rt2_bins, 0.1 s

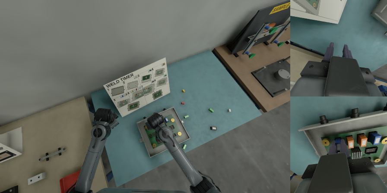R 318 -46 897, 0 0 -100, 43 -90 0, 15. L 330 209 937, 0 0 -100, -73 -68 0, 32. Base. Camera 216 2 1714, 36 1 -93, 3 -100 0

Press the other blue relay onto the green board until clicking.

0 128 128 128 128 128 126 177 128 128 128 128 128 128 169 128 128 128
